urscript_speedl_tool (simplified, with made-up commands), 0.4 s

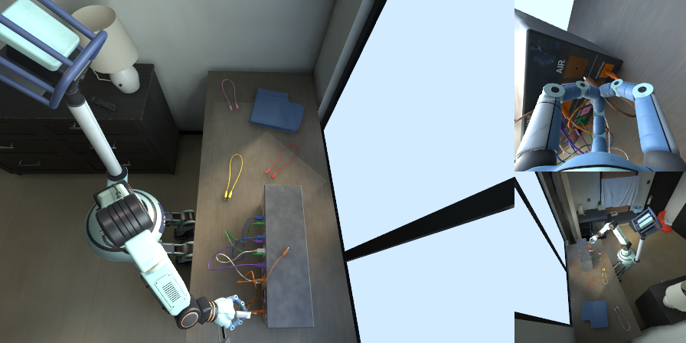R 9 1042 -58, 72 69 -7, -68 73 8, 1, tips 0 -8 131, 8 2 135, -10 3 134. Base. Camera 1208, 4 89 45, 100 -5 0

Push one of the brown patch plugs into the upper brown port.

speedl(in_tool([-0.002, -0.007, 0.024, -0.01, 0.00, 0.00]), a=5)
rq_move(255)
set_thumb([0.000, 0.000, 0.000])
set_index([0.000, 0.000, 0.000])
set_middle([0.000, 0.000, 0.000])
set_base([0.000, 0.000, 0.000])
